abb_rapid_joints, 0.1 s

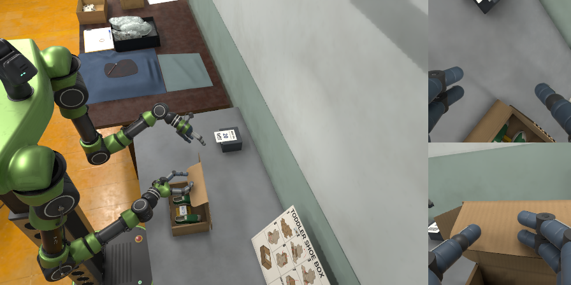R joints -29 -23 116 78 -27 16, 478 16 247, 96 26 -8, 26 -97 -2, 39, tips 0 -29 146, 12 28 147, -12 27 147. L joints 17 -5 121 50 -71 113, 549 250 222, 50 -9 -86, 58 -70 41, 78, tips 0 48 145, 12 -47 146, -12 -47 147. Torso joints 702. Base. Camera 430 -758 1444, 13 62 -77, 98 -17 3
T_ROB_R: MoveAbsJ [-28.7,-23.5,116.3,78.1,-27.1,15.5], vmax, fine, tool0;
T_ROB_R: g_MoveTo 39.4;
T_ROB_R: Set_thumb [0.0,-29.3,145.6];
T_ROB_R: Set_index [11.5,27.7,146.5];
T_ROB_R: Set_middle [-11.5,26.8,146.6];
T_ROB_L: MoveAbsJ [17.3,-4.6,121.2,49.8,-70.7,112.8], vmax, fine, tool0;
T_ROB_L: g_MoveTo 77.9;
T_ROB_L: Set_thumb [0.0,48.0,145.5];
T_ROB_L: Set_index [11.5,-46.9,146.3];
T_ROB_L: Set_middle [-11.5,-47.0,146.7];
Set_torso [701.5];
Set_base [0.0,0.0,0.0];

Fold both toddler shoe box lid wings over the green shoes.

T_ROB_R: MoveAbsJ [-28.4,-23.3,115.7,79.0,-27.4,14.8], vmax, fine, tool0;
T_ROB_R: g_MoveTo 40.8;
T_ROB_R: Set_thumb [0.0,-28.8,145.9];
T_ROB_R: Set_index [11.5,28.0,146.6];
T_ROB_R: Set_middle [-11.5,29.5,147.4];
T_ROB_L: g_MoveTo 78.2;
T_ROB_L: Set_thumb [0.0,48.3,145.4];
T_ROB_L: Set_index [11.5,-47.3,146.3];
T_ROB_L: Set_middle [-11.5,-47.3,146.7];
Set_base [0.0,-0.1,0.0];
